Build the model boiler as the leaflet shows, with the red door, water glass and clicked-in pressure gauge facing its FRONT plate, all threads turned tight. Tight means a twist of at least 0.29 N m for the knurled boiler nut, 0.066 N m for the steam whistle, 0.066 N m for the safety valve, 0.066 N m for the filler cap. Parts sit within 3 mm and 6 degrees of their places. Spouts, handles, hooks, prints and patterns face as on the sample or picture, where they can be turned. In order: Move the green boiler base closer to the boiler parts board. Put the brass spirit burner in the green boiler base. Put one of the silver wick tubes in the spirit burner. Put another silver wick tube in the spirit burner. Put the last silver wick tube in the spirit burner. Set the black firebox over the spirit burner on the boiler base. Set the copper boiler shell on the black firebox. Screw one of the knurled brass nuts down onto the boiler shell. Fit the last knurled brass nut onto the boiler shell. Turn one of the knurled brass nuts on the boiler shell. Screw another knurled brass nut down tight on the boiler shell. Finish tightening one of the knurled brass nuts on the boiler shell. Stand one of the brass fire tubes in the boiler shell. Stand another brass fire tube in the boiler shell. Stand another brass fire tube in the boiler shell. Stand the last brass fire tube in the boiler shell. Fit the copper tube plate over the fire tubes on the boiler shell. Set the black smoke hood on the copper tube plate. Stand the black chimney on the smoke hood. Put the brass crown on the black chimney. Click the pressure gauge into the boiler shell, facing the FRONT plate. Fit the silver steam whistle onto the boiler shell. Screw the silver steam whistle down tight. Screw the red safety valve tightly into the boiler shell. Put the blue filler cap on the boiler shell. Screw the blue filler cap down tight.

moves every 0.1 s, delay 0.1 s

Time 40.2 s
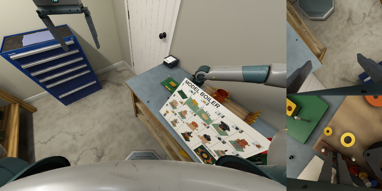C554 R586658357500600500590500455009e643553305 L431556359500600500401500484128e371501301

hold
hold
R500499499500500500497
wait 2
R500489499
R500478499
R500462500
R500450499
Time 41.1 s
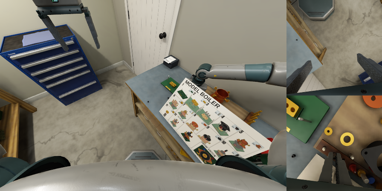C554 R586653356500600500590500456009e643551304 L431556359500600500401500484128e371501300

R500441499
R499439500e503473494
R497448505e498474500
R493459512500499500500e492482508
R487474525500497500500e483487519
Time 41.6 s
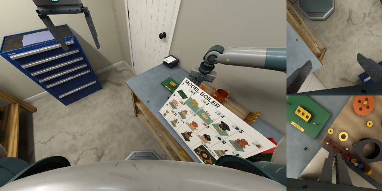C554 R586630357500600500590500455009e646540301 L431556359500600500401500484128e371501301

R482486536500496500500e474495530
R478496547500495500500e465498538
R475504551500494500500
R475515552500494500500
R475524550501494500500
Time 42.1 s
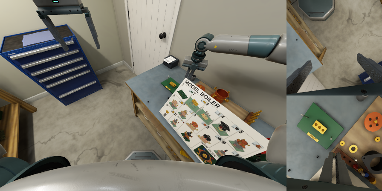C554 R577625377500600499593500462009e634538313 L431556359500600500401500484128e371501301

R478534546501495500500
R480540542501495500500
R482543537501496500500
R484542532502496500500
R489536522
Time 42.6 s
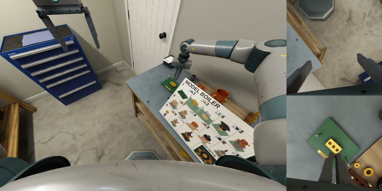C554 R567641397499600498595500470009e615548328 L431556359500600500401500484128e371501300

R495528512
R499517504
hold
hold
hold
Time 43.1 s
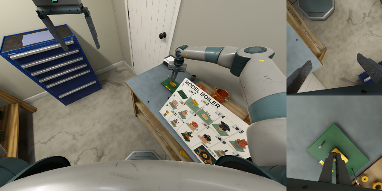C554 R565651402499600499596500471009e607556332 L431556359500600500401500484128e371501300

hold
R501501499
R501503499
R501505499
R500506499
R500506499
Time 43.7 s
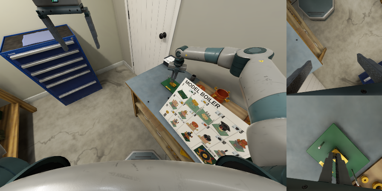C554 R565652402499600500596500471009e607557332 L431556359500600500401500484128e371501300

R500506499
R500506499
R500506498
hold
hold
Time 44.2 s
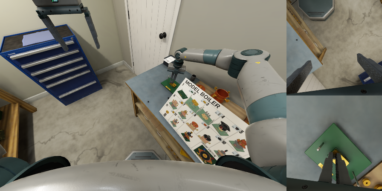C554 R565655402499600500596500471009e606559332 L431556359500600500401500484128e371501300

hold
R500500499500500500509
hold
hold
hold
hold
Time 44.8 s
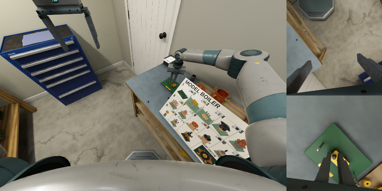C554 R565656402500600500596500471018e606559332 L431556359500600500401500484128e371501300

hold
R501489498
R502479496
R504464490500499500500
R508455481e520470492
R511449472500498500500
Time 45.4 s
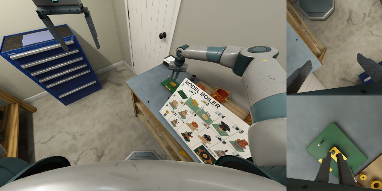C554 R566650400500600500596500471018e609555331 L431556359500600500401500484128e371501300

R515451464500498500503
R517455459499497500500
R519461455499497500500
R520470451499497500500
R521479448499497500500
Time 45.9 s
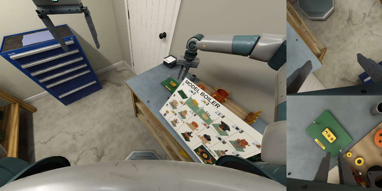C554 R572628385500600501597500475021e625540321 L431556359500600500401500484128e371501300

R519492452499497500500
R516505460499497500500
R512521471
R507534481e506513495
R504546490
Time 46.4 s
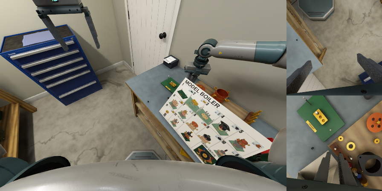C554 R580626366500600501598500479021e640539308 L431556359500600500401500484128e371501301

R501551495
R500545497
R500533498
R500518499
R500507499
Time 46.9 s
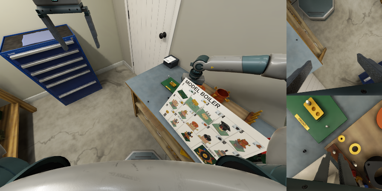C554 R581647364500600500598500479021e639548309 L431556359500600500401500484128e371501300

hold
hold
R500504499500499500500
R500510499
R500515499
R500517499
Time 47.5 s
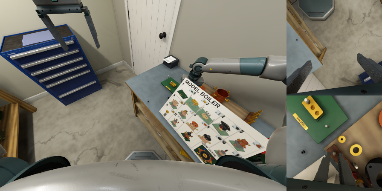C554 R581650364500600500598500480021e639550310 L431555359500600500401500484128e371501300

R500516499
R500513499
R500508499
hold
hold
